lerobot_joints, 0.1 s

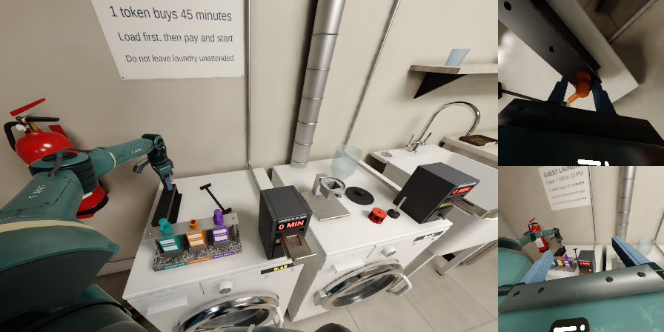R joints 11 56 63 142 -54 74 4, 250 -241 536, 59 80 -7, 81 -59 6, 110. L joints 74 64 -87 46 -88 77 142, 469 608 103, -1 1 -100, 34 94 0, 45. Torso joints 497. Base. Head 25 34. Camera 110 37 591, 75 35 -56, 42 -91 0
{"right_j1.pos": 10.8, "right_j2.pos": 55.9, "right_j3.pos": 62.9, "right_j4.pos": 142.4, "right_j5.pos": -54.2, "right_j6.pos": 73.7, "right_j7.pos": 3.7, "right_grip.pos": 100, "left_j1.pos": 73.7, "left_j2.pos": 63.8, "left_j3.pos": -86.6, "left_j4.pos": 46.4, "left_j5.pos": -87.9, "left_j6.pos": 77.5, "left_j7.pos": 142.1, "left_grip.pos": 41, "t1.pos": 497.4, "forward.pos": 0.0, "left.pos": 0.0, "turn_left.pos": 0.0, "pan.pos": 24.9, "tilt.pos": 34.4}

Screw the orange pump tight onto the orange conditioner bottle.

{"right_j1.pos": 10.8, "right_j2.pos": 55.9, "right_j3.pos": 62.9, "right_j4.pos": 142.4, "right_j5.pos": -54.2, "right_j6.pos": 73.7, "right_j7.pos": 3.7, "right_grip.pos": 100, "left_j1.pos": 73.0, "left_j2.pos": 63.4, "left_j3.pos": -86.6, "left_j4.pos": 45.7, "left_j5.pos": -87.7, "left_j6.pos": 76.8, "left_j7.pos": 141.8, "left_grip.pos": 41, "t1.pos": 497.4, "forward.pos": -0.1, "left.pos": -0.1, "turn_left.pos": 0.0, "pan.pos": 24.8, "tilt.pos": 34.4}
